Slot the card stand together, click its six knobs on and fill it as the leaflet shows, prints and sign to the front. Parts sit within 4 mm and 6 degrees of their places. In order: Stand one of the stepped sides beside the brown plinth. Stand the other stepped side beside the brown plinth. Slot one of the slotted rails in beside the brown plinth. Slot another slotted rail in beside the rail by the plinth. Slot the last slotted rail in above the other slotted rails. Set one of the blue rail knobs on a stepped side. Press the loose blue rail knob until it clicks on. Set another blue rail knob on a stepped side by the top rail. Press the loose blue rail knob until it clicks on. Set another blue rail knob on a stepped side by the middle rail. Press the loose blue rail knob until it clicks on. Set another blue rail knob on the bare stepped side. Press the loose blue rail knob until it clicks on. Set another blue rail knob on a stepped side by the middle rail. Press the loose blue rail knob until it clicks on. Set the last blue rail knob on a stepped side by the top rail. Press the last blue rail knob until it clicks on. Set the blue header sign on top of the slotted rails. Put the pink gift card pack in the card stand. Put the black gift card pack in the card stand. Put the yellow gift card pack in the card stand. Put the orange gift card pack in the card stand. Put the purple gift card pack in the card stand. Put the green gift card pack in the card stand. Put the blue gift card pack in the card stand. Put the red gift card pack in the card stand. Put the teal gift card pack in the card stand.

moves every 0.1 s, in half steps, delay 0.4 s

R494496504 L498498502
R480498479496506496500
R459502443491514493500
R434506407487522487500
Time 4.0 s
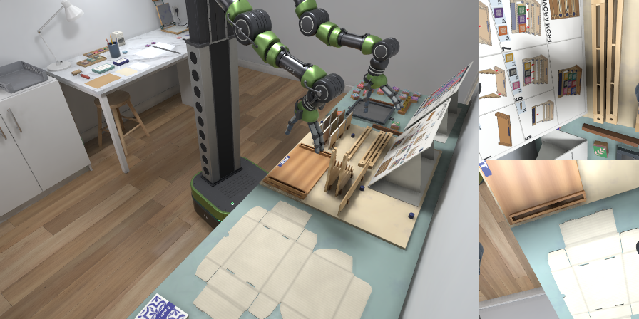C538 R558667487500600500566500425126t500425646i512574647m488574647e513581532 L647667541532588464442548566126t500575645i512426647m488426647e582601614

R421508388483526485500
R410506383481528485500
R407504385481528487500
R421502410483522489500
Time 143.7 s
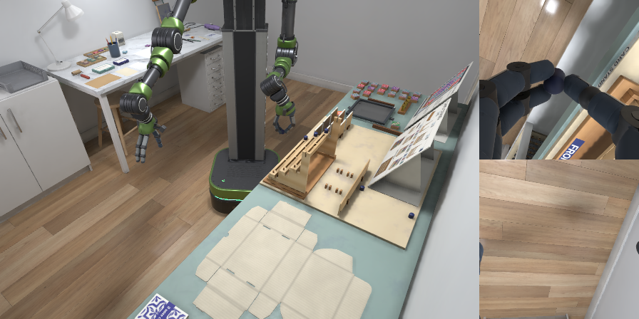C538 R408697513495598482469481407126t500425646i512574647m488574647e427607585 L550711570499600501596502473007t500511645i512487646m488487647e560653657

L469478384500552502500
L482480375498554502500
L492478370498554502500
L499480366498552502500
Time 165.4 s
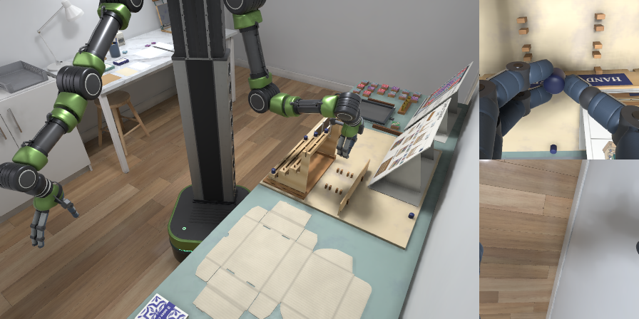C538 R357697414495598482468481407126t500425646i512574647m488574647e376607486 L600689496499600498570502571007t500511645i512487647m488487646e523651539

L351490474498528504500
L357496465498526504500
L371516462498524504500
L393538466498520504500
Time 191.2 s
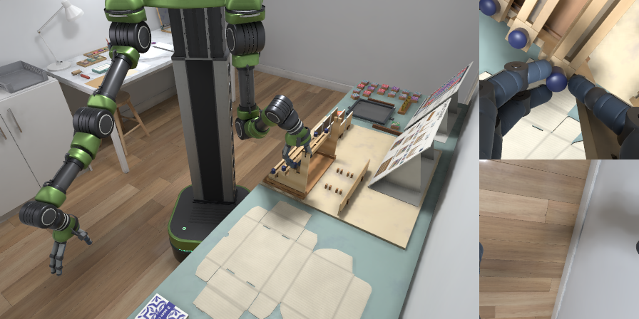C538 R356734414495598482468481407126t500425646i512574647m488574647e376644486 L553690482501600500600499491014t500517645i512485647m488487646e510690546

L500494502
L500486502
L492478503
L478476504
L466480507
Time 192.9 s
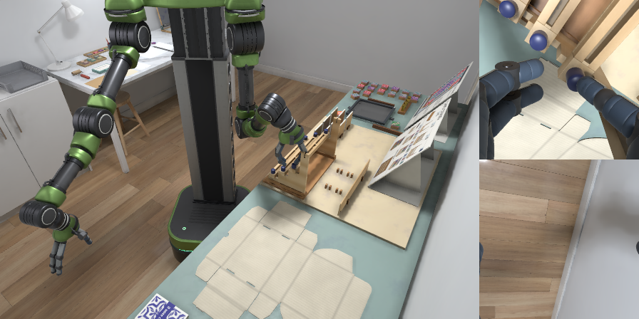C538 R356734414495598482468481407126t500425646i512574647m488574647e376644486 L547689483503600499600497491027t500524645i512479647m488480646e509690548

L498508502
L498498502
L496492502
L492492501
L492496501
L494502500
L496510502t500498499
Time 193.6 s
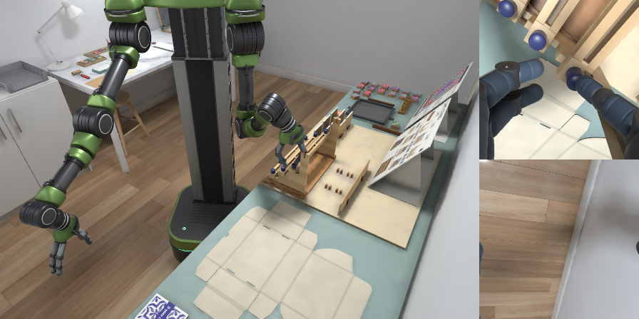C538 R356734414495598482468481407126t500425646i512574647m488574647e376644486 L547688483503600499600497491027t500523646i512479647m488480646e509690547

L496520502t500497499
L496524502
Lt500496499
Lt500495499
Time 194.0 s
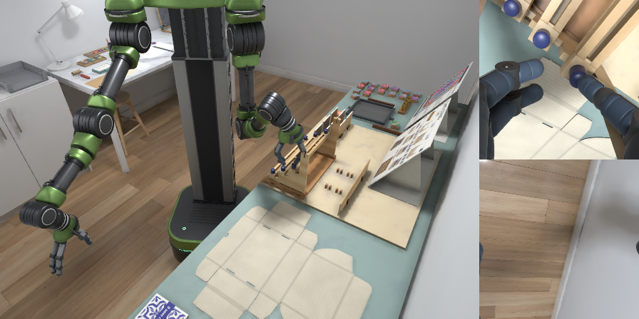C538 R357733414495598482468481407126t500425646i512574647m488574647e376644486 L547688483502600500600498491029t500525647i512479647m488480646e510690546

hold
hold
L496518502t500495500
Lt500494500
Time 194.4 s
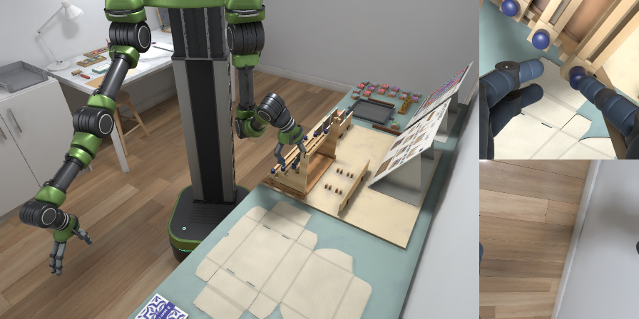C538 R356733414495598482468481407126t500425646i512574647m488574647e376644486 L547689483503600499600497491029t500525646i512479647m488480646e509690548

L498510502500502504500
L500498502498502502500
L498490504496502498500t500494500
L496488504494500496500t500494500
L494488504t500494499
L494492504496500496500
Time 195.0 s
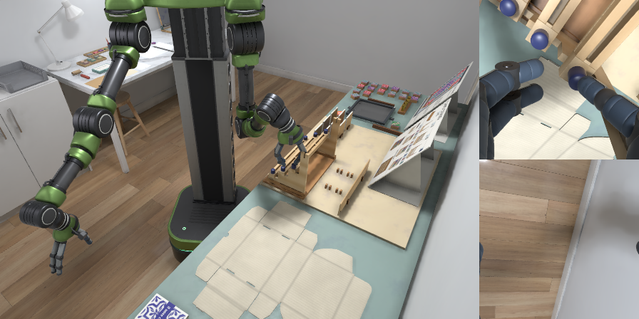C538 R356733414495598482468481407126t500425646i512574647m488574647e376644485 L547689483503600499600496491028t500524645i512479647m488480646e509690548

hold
L500498502t500501500
Lt500503501
Lt500504501
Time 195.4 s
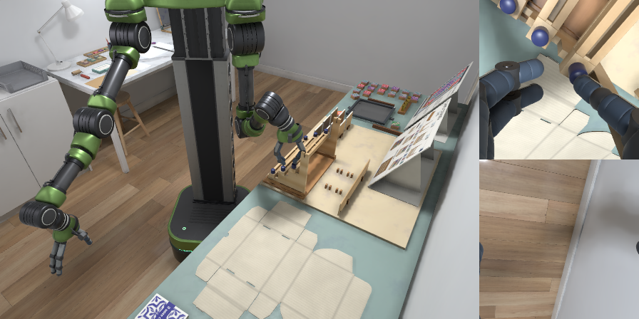C538 R356733414495598482468481407126t500425646i512574647m488574647e376644486 L546687483505600496599495491023t500520646i512479647m488480646e509690549

Lt500503500
L502500502
L504504504
L506506504
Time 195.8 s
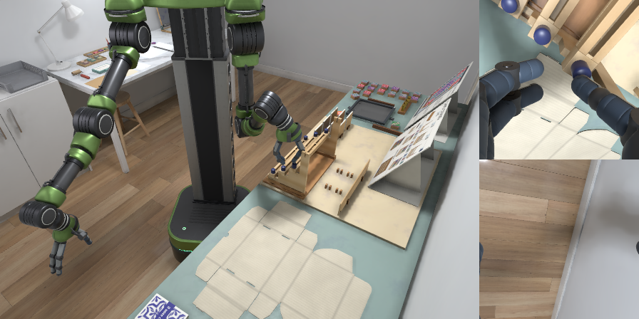C538 R356734414495598482468481407126t500425646i512574647m488574647e376644486 L546687483506600495599493490023t500520645i512479647m488480646e508690550

L506510504
L504514502
L502522502
L500526502
L500526502t500501501
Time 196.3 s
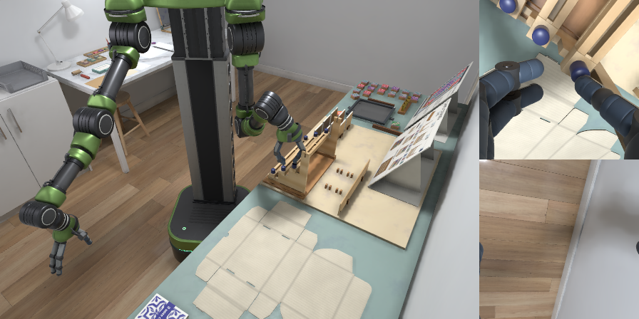C538 R356734414495598482468481407126t500425646i512574647m488574647e376644486 L547687483506600495599494490026t500522645i512479647m488480646e508690550

L500524502502500504500
L500524502t500502502
Lt500502503
hold
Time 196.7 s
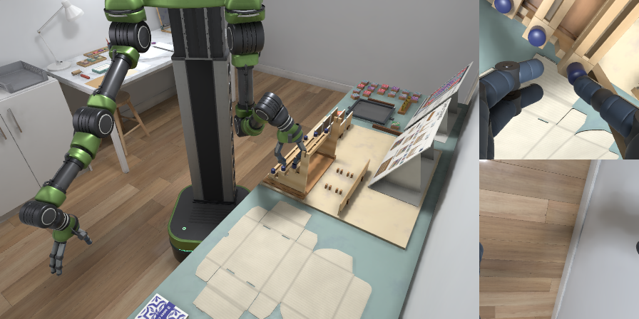C538 R356733414495598482468481407126t500425646i512574647m488574647e376644486 L547688483507600494599492491025t500521644i512479647m488480646e508690551

hold
Lt500503503
L500520502t500503503
L500500502502502506500
L500474502504504504500t500503503
L500448500507510493500
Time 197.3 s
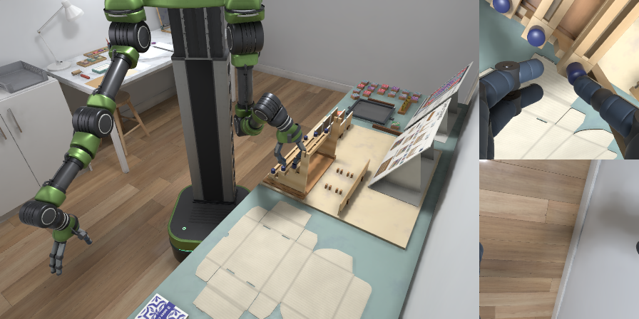C538 R356734414495598482468481407126t500425646i512574647m488574647e376644485 L547688483509599494599491491025t500521645i512479647m488480646e508690552

L498424496511516483500t500501500
L489412491514520473500t500499499
L480414481512520471500t500498498
L469440464499514482500
L460474451484504495500
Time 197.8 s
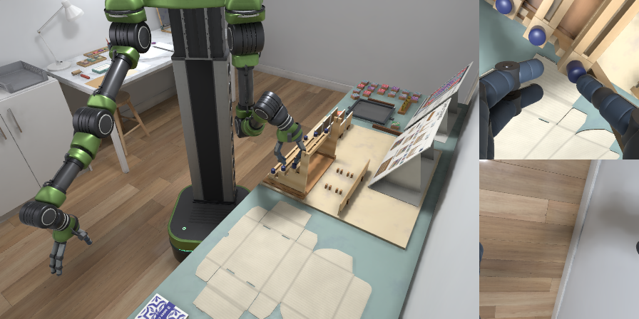C538 R356734414495598482468481407126t500425646i512574647m488574647e376644486 L547686483508600496599491489028t500524648i512479647m488480646e509690549

L457504443475496508500
L457520443471494512500
L462524449477496510500
L466524457
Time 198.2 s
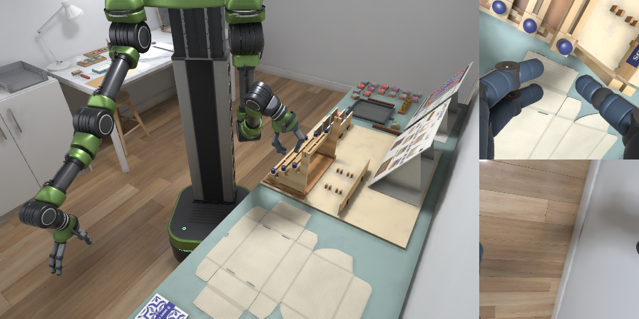C538 R356733414495598482468481407126t500425646i512574647m488574647e376644486 L545673480522598500595478478026t500522646i512479647m488480646e509689539

L478516470
L487510485496500500500
hold
hold
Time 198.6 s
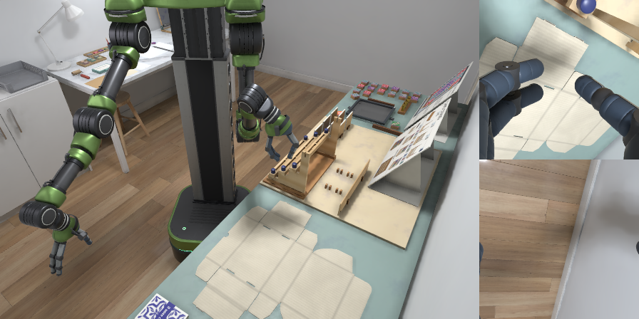C538 R356733414495598482468481407126t500425646i512574647m488574647e376644486 L538674471518597487596480483026t500522646i512479647m488480646e509689538

hold
hold
Re500490496 L500498502
R500488504e500482496 L500488502e500488498
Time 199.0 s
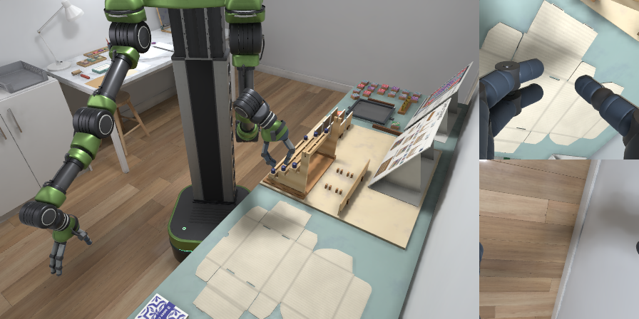C538 R356734414495598482468481407126t500425646i512574647m488574647e376644486 L535676467518597484597480484026t500522646i512479647m488480646e508689538

R500470504e500466496 L502472502e500472498
R500450504e500458502 L502454502e500456494
R502438506e502456506 L502442502e499446492
R502436506e502452504 L500438502e499442492
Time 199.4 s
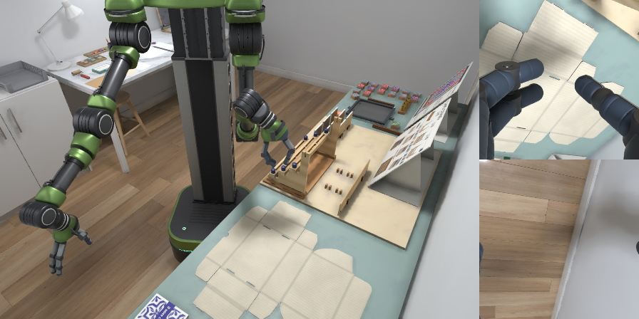C538 R356734414495598482468481407126t500425646i512574647m488574647e376644486 L535676467518597484597480484026t500522646i512479647m488480646e508689538

R502444506e500436496 L500446502e500444500
R502462506e497440490 L500462502e500456504
Re497458490
hold
